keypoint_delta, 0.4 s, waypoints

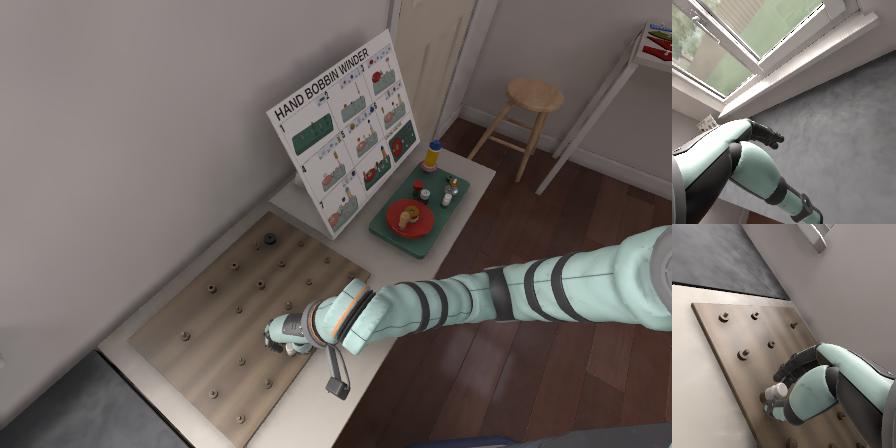R -59 575 177, 0 100 0, -96 0 28, 22, tips 13 22 104, 20 57 105, 5 57 105. L -112 294 -304, 0 100 0, 100 0 8, 81, tips 13 10 103, 18 -89 104, 3 -90 105. Base. Camera 612, 2 79 61, 100 -3 0

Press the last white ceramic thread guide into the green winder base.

R500501500491499502508499497t500505500i500496500m500496500 L500500500500500500500500500 B500500500
